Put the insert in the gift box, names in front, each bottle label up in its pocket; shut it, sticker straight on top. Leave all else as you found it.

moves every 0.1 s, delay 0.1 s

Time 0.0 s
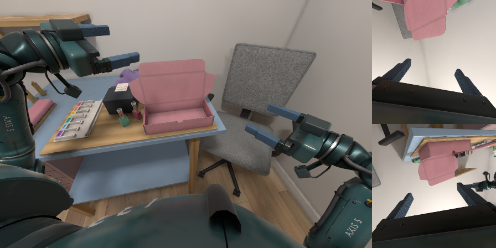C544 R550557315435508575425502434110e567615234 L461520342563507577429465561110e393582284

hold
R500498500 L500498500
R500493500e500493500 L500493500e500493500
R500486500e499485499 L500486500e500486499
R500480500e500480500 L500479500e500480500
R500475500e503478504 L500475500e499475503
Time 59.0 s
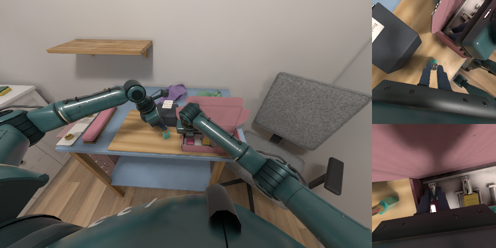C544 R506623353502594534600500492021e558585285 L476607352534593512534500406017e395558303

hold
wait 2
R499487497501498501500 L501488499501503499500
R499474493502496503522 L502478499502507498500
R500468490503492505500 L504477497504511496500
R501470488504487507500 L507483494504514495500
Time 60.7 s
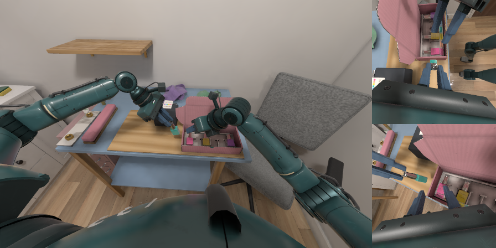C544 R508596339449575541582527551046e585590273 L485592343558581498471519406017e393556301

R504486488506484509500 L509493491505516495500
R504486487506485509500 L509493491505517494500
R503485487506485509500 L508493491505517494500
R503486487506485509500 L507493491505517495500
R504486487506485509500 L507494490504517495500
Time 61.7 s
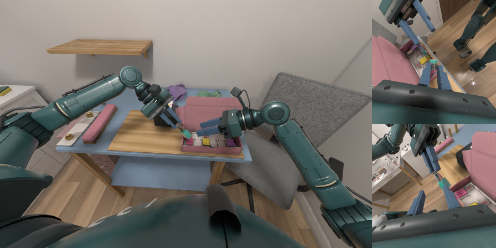C544 R512580324411544514529529591046e596593262 L493584332565571472429544446017e399561304

R496493490504489507500 L507494491504516494500
R492497494503492505500 L507493491504517495500
R494500497 L507494491505517495500
L506494490505517494500
R500500500 L506493490505516494500
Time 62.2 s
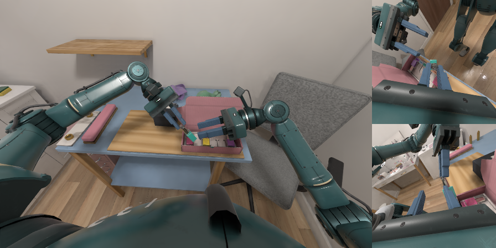C544 R511576320406533500509524597046e594594262 L497581327561567458421556474017e404562308

L506493491504516494500
L506494491504516495500
L506495491505515495500
L505495493504513496500
L503496495502509497500
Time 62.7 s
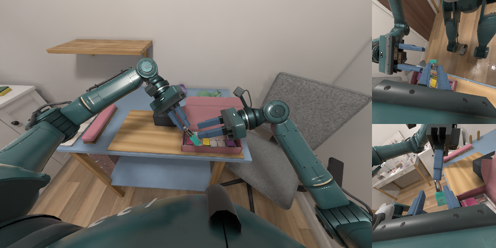C544 R511576320406533500509525597046e594594262 L500577322554565446424565503017e411563311

L502498498501505498500
hold
L500500500
hold
hold
R492504502501500502492
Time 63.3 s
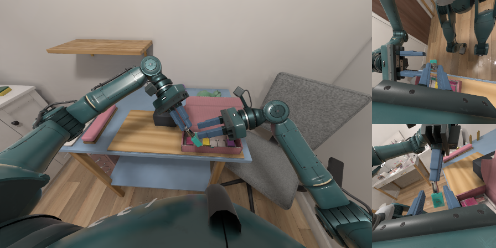C544 R511576320406533501509525597046e594594262 L501576321551565443427567512017e414563313

R484507503501500503486
R483507502501500502500
R486505501
R492503500
hold
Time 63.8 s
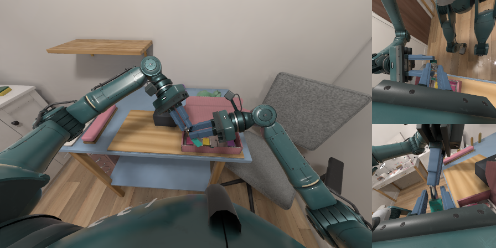C544 R504579321405530501508523597032e590596263 L501576321551565443427567512017e414563313

hold
R500500500500500500477
hold
hold
hold
hold
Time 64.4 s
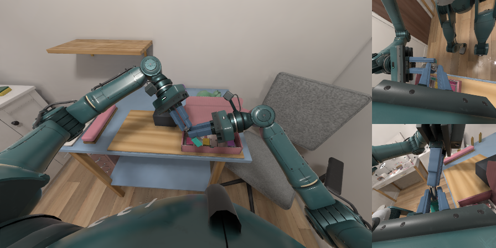C544 R503579321405530501508523597017e589597263 L501576321551565443427567512017e414563313

hold
hold
hold
L500500499500500500513
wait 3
L496497502500499501500
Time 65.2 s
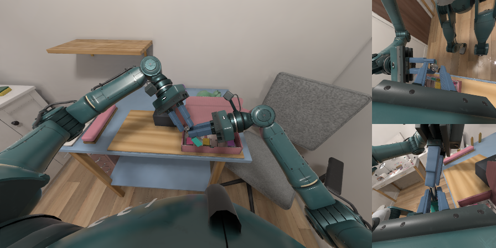C544 R503579321405531501509523597017e589597263 L501576321551565443427567512030e413563313

L490491504502496502500e489490498
R501502501499502499500 L485489506504493502506
R504504504497506497500 L481494506506489503500
R507507508496510495500 L480499505507486505500
R509509511495512493500 L480501504508486505500
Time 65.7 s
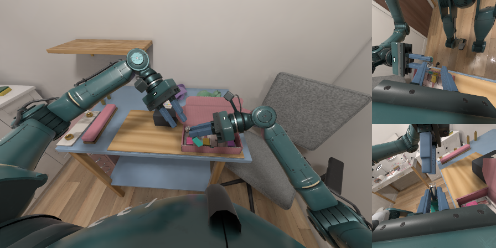C544 R505580322406533506515526595017e590597262 L494573323554571455423563506036e406559310

R510511513494514491500 L481502505508486505500
R511511513493515491500 L482503505507485505500
R511511513493515491500 L482503504507486505500
R511511513493515491500 L481503504508486505500
R512511512494515491500 L480503504508486505500
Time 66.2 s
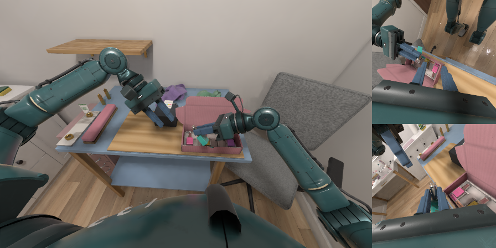C544 R510586329417550524544532584017e594594262 L484575326555581481417555493036e393555301

R512511512494515491500 L480503504508486505500
R512511512493515490500 L481503504507486505500
R512511512493515490500 L481503504507486505500
R512511511494515491500 L483503504507487505500
R513511511494515491500 L487502503505490504500
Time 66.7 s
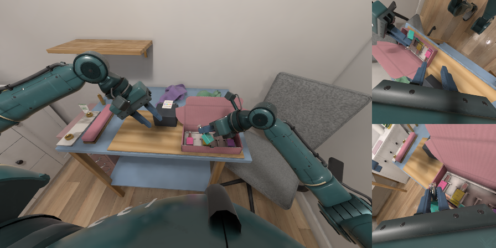C544 R517592336436567538570532564017e596591265 L473576328549587508416549478036e383550291

R513510511493515491500 L492501502503494502500
R513511511493515491500
R512510511494515491500
R512510510494515490500
R513510510493515490500
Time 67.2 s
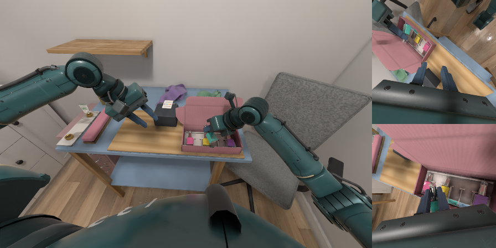C544 R523598342460580544590525537017e593588270 L471577329546588515417548473036e381549288

R513510509493515491500
R513510509494515491500
R513510509494515491500
R512510509493514491500
R512510508493514491500
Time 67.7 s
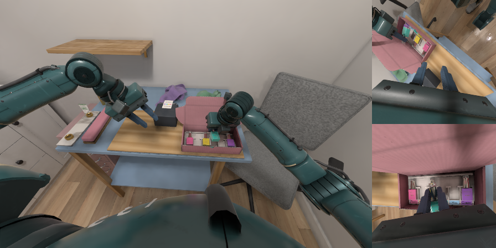C544 R530604347487591540599511508017e587585277 L471577329546588515416548473036e381549288

R510510506495512492500
R508511504497509494500
R505509503498506496500
hold
R500501500
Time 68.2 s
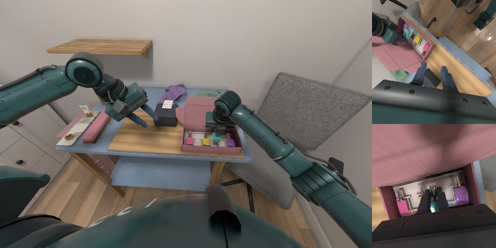C544 R535609349504594534599500490017e582583281 L471577329546588515416548473036e381549288

hold
hold
R499508502502499500500
R498516505504498499500
R498519505504498498500
R499516504504498498500
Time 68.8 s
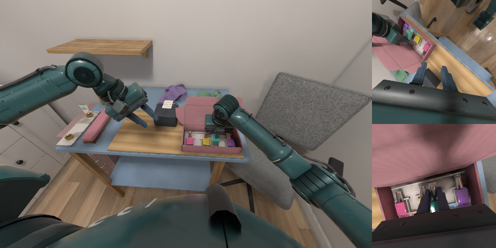C544 R534613350504593536600499491017e582585280 L471577329546588515416548473036e381549288

R499514502
R499512500501499500500
R499508499
R500505499499500500500
R500505500496500501500
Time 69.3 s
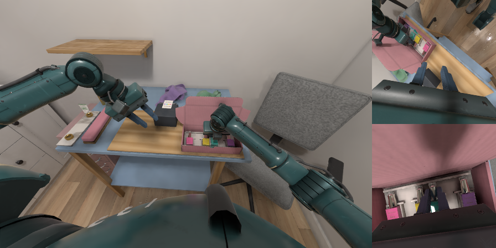C544 R534620351505592540600498493017e582587277 L471577329546588515416548473036e381549288

R500506500493500501510
R500504500495500500507
hold
hold
hold
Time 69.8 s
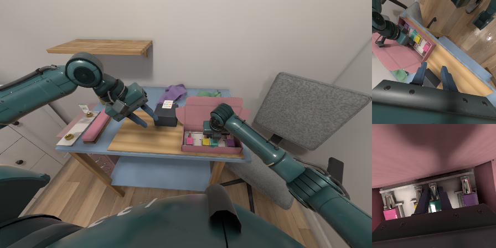C544 R534622351504594533600498493024e580587279 L471577329546588515416548473036e381549288

hold
R500487496
R500475493
R500470494
R500474494
R500484496
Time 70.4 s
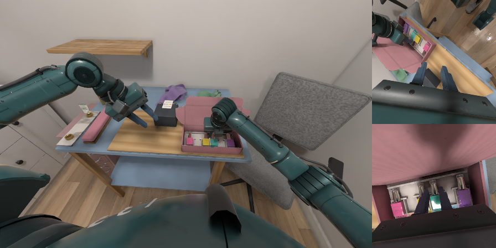C544 R534614349504594534600498493024e581585280 L471577329546588515416548473036e381549288

hold
hold
hold
R499500499 L500500499
R499500497 L500500497 B503500500
R499500494 L499500494 B506501500
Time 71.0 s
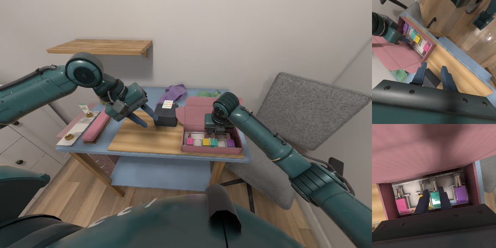C544 R534610348504594533600498493024e582584281 L471577328546588515416548473036e381549288

R500501492 L499501491 B509501500
R499501489 L499501489 B511502500
R499500487 L499500487 B513502500
R499500486 L499500487 B514502500
R499500486 L499500486 B514502500
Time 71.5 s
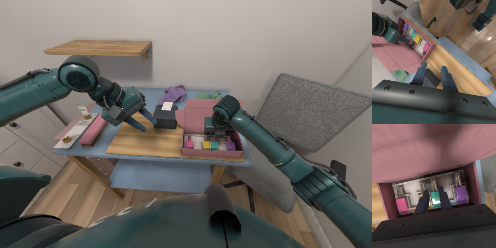C544 R533610343504594534600498494024e583586279 L470577323546588515416548473036e379548285

R500500487 L500500486 B514502500
R499500488 L499500488 B513502500
R499500490 L499500490 B511501500
R500500492 L500500491 B508501500
R500500494 L500499494 B505501500
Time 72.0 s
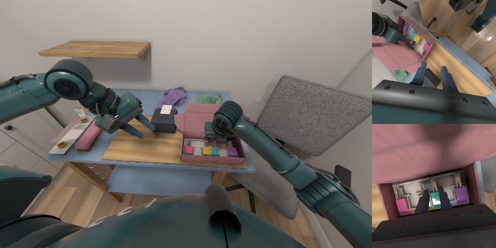C545 R533610336504594533600498494024e585588276 L470577316546588515416548473036e376546282

hold
hold
L500500499
hold
R500500500
